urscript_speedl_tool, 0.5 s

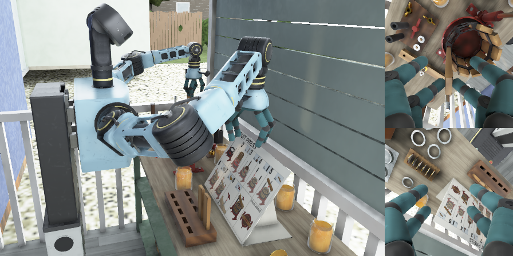R 152 307 789, 0 100 0, -84 0 54, 57, tips 19 -37 131, 19 37 132, -19 36 131, -19 -36 131. L 14 391 1584, 1 100 0, -59 0 -81, 57, tips 19 37 131, 19 -37 131, -19 -12 130, -19 12 130. Base. Camera 742, 1 34 94, 100 -2 0

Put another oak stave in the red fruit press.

speedl(in_tool([0.000, 0.000, 0.000, 0.00, 0.00, 0.00]), a=5) # right
rq_move(125) # right
set_thumb([0.000, 0.000, 0.000]) # right
set_index([0.000, 0.000, 0.000]) # right
set_middle([0.000, 0.000, 0.000]) # right
set_ring([0.000, 0.000, 0.000]) # right
speedl(in_tool([-0.001, 0.000, 0.027, 0.00, 0.00, 0.00]), a=5) # left
rq_move(125) # left
set_thumb([0.000, 0.000, 0.000]) # left
set_index([0.000, 0.000, 0.000]) # left
set_middle([0.000, 0.000, 0.000]) # left
set_ring([0.000, 0.000, 0.000]) # left
set_base([0.000, 0.000, 0.000])
